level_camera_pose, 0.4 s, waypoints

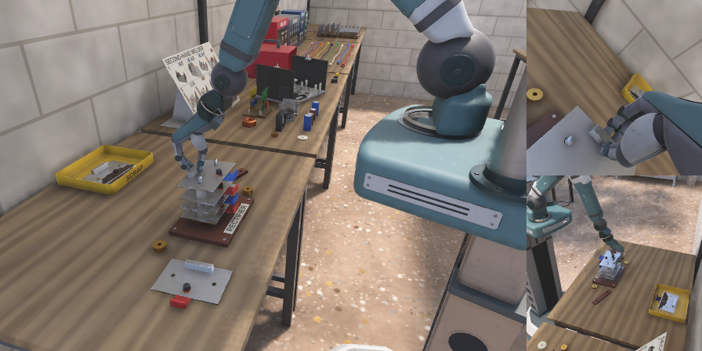R -155 411 770, 11 99 3, -96 10 25, 7, tips 15 36 124, 24 58 125, 6 58 125. Base. Camera 552, 1 49 87, 100 -2 0
R461603442511599503404510525007t500500500i500500500m500500500 B500500500

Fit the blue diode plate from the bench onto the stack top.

R461603443511599504404510525000t501522491i498492497m499489495
